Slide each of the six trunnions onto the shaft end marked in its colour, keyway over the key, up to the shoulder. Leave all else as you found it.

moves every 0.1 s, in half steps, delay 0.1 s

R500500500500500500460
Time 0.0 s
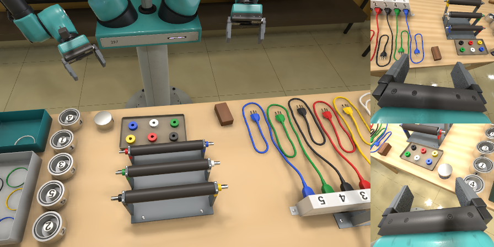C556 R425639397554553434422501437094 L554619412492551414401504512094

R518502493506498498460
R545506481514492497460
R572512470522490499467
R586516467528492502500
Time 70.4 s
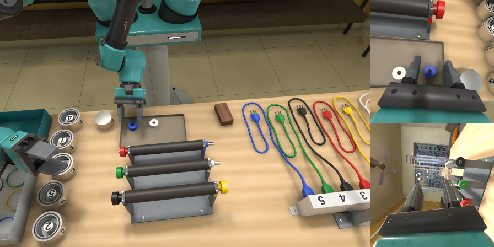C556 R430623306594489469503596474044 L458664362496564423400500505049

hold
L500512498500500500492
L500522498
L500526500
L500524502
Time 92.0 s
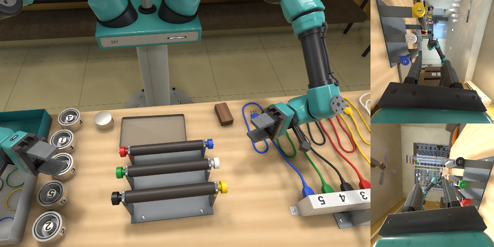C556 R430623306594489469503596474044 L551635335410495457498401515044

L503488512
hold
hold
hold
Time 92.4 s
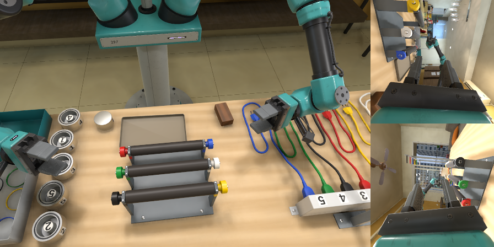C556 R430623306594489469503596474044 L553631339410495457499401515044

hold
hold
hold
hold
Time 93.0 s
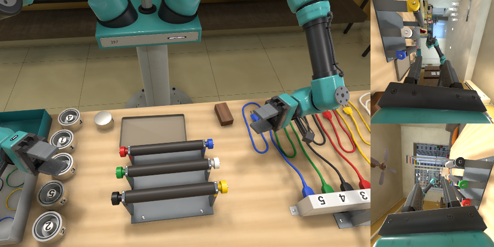C556 R430623306594489469503596474044 L552631339410495457499401515044

done
